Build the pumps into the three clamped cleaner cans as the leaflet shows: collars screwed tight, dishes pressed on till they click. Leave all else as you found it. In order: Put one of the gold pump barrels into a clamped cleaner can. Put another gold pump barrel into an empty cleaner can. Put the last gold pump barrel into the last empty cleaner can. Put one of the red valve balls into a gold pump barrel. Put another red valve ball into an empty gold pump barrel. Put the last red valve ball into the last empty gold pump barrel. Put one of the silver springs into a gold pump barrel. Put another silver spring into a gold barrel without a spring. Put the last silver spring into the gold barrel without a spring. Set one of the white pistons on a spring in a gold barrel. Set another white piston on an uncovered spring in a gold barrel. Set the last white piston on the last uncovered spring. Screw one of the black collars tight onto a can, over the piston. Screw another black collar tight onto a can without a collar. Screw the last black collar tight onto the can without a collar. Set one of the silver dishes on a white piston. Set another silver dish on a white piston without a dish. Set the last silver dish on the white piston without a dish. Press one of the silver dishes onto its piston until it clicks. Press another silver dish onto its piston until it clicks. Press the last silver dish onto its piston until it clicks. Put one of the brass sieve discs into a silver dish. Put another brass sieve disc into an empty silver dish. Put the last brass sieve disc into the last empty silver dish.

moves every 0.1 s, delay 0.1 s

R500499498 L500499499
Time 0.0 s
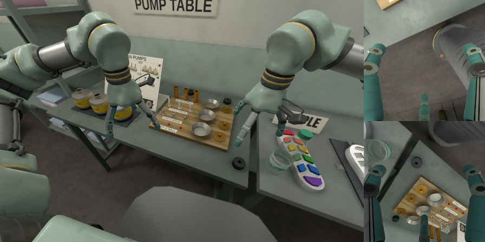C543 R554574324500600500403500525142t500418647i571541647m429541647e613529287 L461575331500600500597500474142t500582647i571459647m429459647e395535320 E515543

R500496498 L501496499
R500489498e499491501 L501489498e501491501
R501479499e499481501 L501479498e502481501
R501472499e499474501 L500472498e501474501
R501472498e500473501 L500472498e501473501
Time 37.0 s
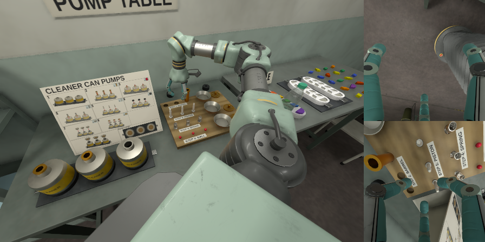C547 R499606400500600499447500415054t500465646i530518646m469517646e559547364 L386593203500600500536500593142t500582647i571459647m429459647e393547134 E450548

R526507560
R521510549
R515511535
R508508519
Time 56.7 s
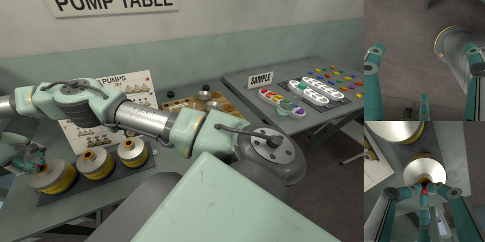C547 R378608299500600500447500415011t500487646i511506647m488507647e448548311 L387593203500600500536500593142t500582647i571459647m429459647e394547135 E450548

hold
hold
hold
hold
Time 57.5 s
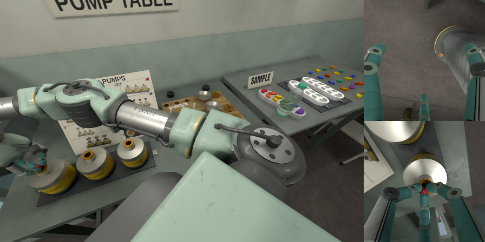C547 R378608299500600500447500415011t500487646i511506647m488507647e448549311 L387593203500600500536500593142t500582647i571459647m429459647e394547135 E450548

hold
Rt500503499i495498498m505498498
Rt500501499i498499499m502499499
Rt500499500i501500500m499500500
Rt500498500i502501500m498501500
Rt500497500i503502500m497502500
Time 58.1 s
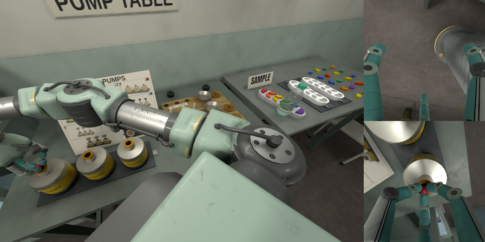C547 R378608299500600500447500415012t500486646i512506647m487507647e448549312 L387593203500600500536500593142t500582647i571459647m429459647e394547135 E450548

Rt500496500i503502500m497502500
Rt500494500i507504500m494504500
Rt500494500i506504500
hold
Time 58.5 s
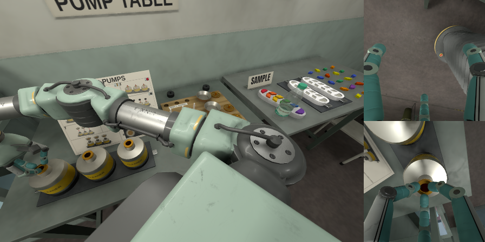C547 R378608299500600500447500415020t500481646i515508647m484509647e448549312 L387593203500600500536500593142t500582647i571459647m429459647e394547135 E450548

hold
hold
R504490500
R506480501
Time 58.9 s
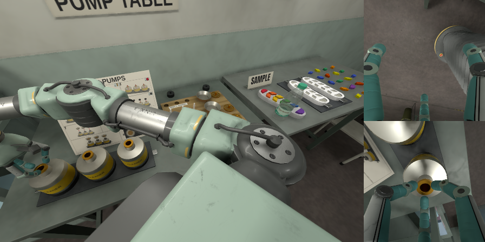C547 R378608299500600500447500415030t500477646i520511647m480512647e448549312 L387593203500600500536500593142t500582647i571459647m429459647e394547135 E450548

R518472505
R533471511
R550477518
R561484524
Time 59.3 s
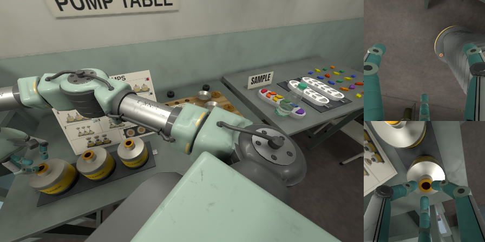C547 R382601301500600500447500415030t500477646i520511647m480512647e452544318 L387593203500600500536500593142t500582647i571459647m429459647e394547135 E450548

R567492526e545501561
R569496527e548507557
R569501527e549509551
R568502527
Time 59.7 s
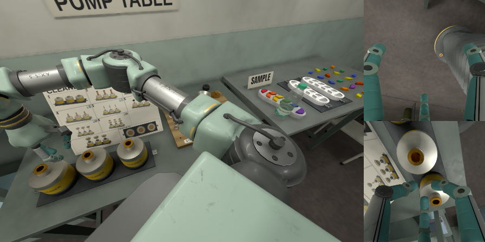C547 R402597308499600500447500415030t500477646i520511647m480512647e466543339 L387593203500600500536500593142t500582647i571459647m429459647e394547134 E450548

R568505527
R568506527
R568507528
R568508528
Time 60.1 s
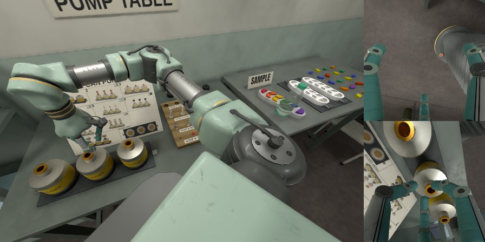C547 R424599317499600500447500415030t500477646i520511647m480512647e484546354 L387593203500600500536500593142t500582647i571459647m429459647e394547134 E450548

R567509527
R567509527
R567510527
R567510527
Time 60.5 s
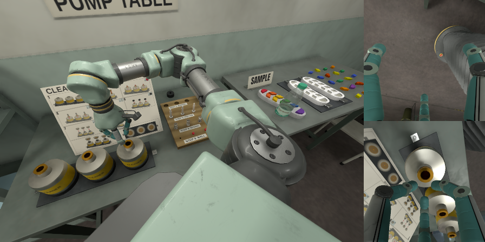C547 R446602326499600500447500415030t500477646i520511647m480512647e506548364 L386593203500600500536500593142t500582647i571459647m429459647e394547134 E450548

R567511527
R567512527
R566513527
R566514527
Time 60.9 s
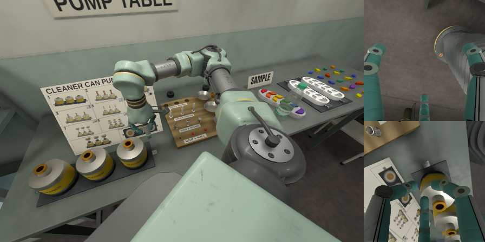C547 R467606336499600500447500415030t500477646i520511647m480512647e530551368 L386593203500600500536500593142t500582647i571459647m429459647e393547134 E450548

R565515527
R565517526
R564519526
R564522526
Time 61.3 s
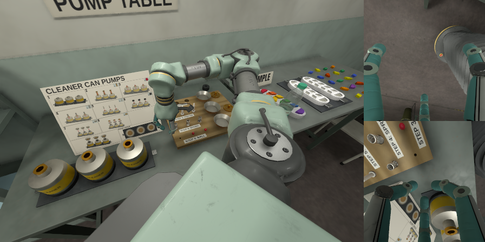C547 R489611345499600500447500415030t500477646i520511647m480512647e557552365 L386593203500600500536500593142t500582647i571459647m429459647e393547134 E450548

R561526525
R557531523
R544532517
R529530511
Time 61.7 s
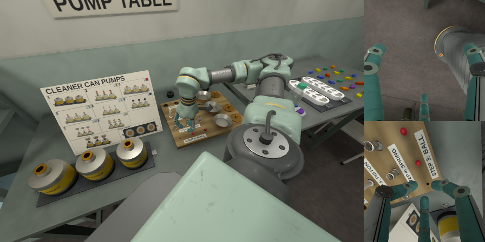C547 R509620353500600500447499415030t500477646i520511647m480512647e579553355 L386593203500600500536500593142t500582647i571459647m429459647e393547134 E450548

R515521505
R506511502
hold
hold
